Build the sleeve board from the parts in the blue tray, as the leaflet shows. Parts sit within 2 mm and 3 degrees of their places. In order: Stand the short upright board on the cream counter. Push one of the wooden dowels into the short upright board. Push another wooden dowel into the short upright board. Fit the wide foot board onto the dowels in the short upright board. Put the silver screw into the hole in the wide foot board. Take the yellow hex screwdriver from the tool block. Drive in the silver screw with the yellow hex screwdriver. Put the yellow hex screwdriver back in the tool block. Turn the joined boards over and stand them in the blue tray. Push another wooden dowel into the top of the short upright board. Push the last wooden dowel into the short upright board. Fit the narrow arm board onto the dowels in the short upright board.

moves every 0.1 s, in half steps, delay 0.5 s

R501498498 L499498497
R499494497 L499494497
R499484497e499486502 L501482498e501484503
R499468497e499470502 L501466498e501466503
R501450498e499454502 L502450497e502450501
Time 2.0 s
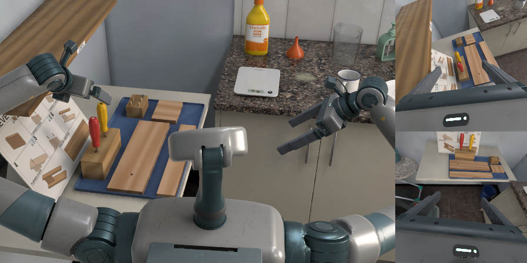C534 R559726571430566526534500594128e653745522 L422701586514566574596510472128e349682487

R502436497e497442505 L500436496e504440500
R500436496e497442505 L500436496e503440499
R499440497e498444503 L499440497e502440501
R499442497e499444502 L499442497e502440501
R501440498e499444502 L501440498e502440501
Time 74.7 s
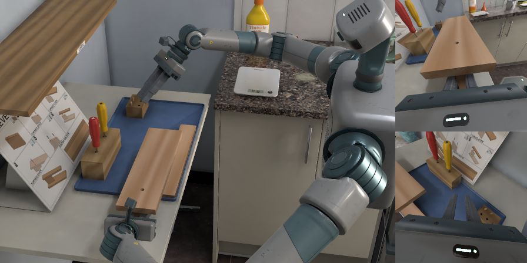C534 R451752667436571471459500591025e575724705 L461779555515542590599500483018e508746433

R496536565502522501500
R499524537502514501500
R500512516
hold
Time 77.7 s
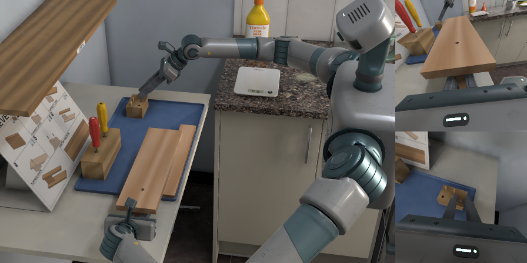C534 R446770703429571500500500600025e580728706 L461779555516542590599500483018e508746433

hold
hold
R501480498
R501460498
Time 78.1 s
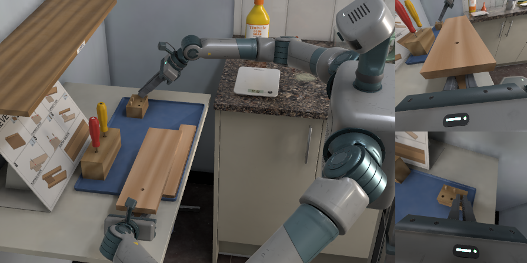C534 R446771703429571500500500600008e580728706 L461779555516542590599500483018e508746433

R501438498
R503424495
R503418483
R504420465498498499500
R506426439498496499500
R508434412500494500500
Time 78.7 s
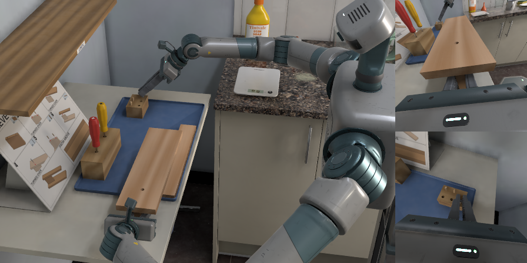C534 R446770703429571500500500600008e579727706 L461779555516542590599500483018e508746433

R510440389500494500500
R509444378500494500500
R511452372500494500500
R511462367500492500500e461498487
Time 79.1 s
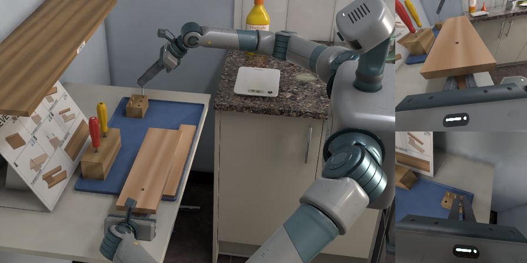C534 R447756701429571500500500600008e578723707 L461779556516542590599500483018e508746433

R511474363500492500500e455500482
R511484363500492500500
R511494360498492499500
R511496360498492499500
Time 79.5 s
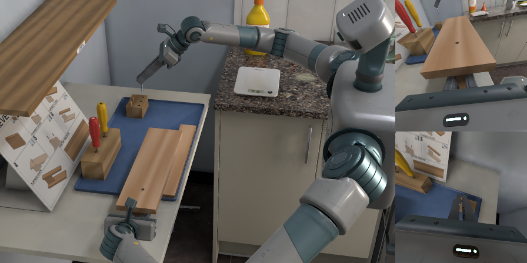C534 R448746686429571498497500600008e576721706 L461779556516542590599500483018e508746433

R512498361
R513498359500492500500
R513498359
R511498360499492502500
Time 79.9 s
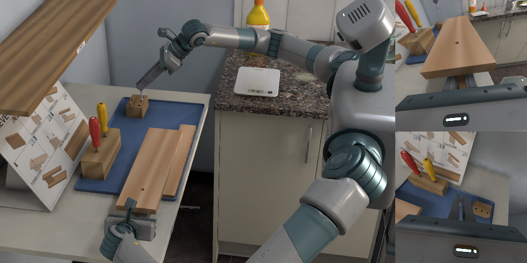C534 R450742664430571495493499600008e569721704 L461779556516541590599500483018e508746433

R511498360499492502500
R512498361500492500500e419510436
R512496361500492500500
R512496361500492500500
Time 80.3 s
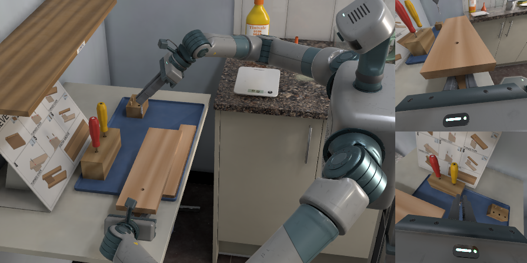C534 R451741641430571492489500599008e559724698 L461779556516542590599500483018e508746433

R513496359498492499500
R513494359498492499500
R513492359500492500500
R512492361
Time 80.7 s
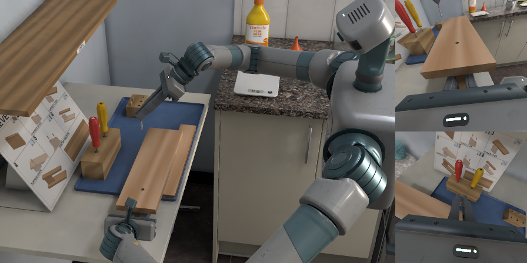C534 R453741618430571489485500599008e546727688 L461779556516541590599500483018e508746433

R512492361500494500500
R513494364500494500500
R511500374499492502500e447498401
R511508388e459502413
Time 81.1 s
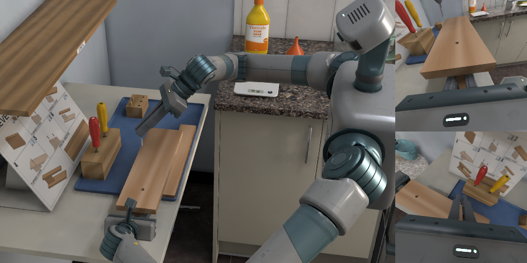C534 R455741595431571486481500598008e532728675 L461779556516542590599500483018e508746433

R510516413499494502500
R508520435
R505516464
hold
